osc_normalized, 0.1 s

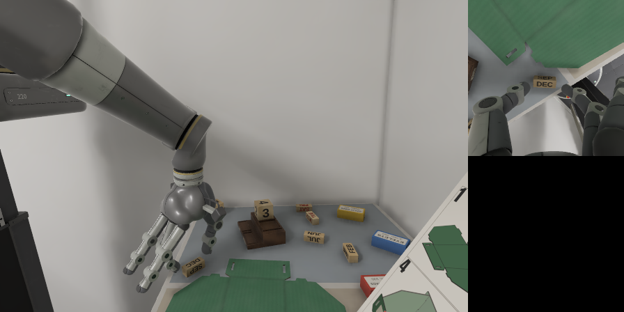R 415 37 45, -9 5 -99, -66 -75 2, 61, tips 0 -43 176, 30 125 156, 0 41 178, -30 125 157. Base. Camera 582 -465 392, -11 96 -24, 99 10 -6

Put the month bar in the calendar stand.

[-0.002, 0.006, -0.003, -0.018, -0.028, 0.000, 0.19, 0.000, 0.000, 0.000, 0.000, 0.000, 0.000, 0.000, 0.000, 0.000, 0.000, 0.000, 0.000, 0.000, 0.000, 0.000]
